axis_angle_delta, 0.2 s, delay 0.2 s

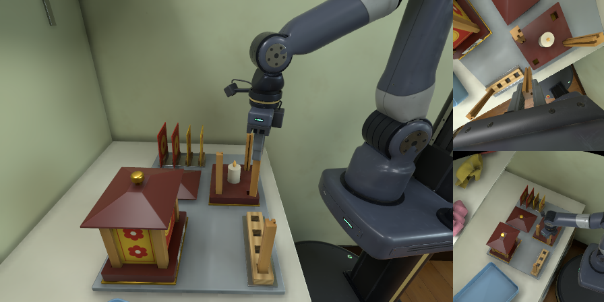R 406 -9 198, 0 0 -100, -42 -91 0, 17. Base. Camera 563 449 477, -15 -85 -50, -99 15 4

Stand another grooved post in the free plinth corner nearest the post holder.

position: -0.4 -3.5 -1.4; rotation: -0.03 0.01 1.00 15.5; gripper: 0.0
base: 0.0 0.0 0.0
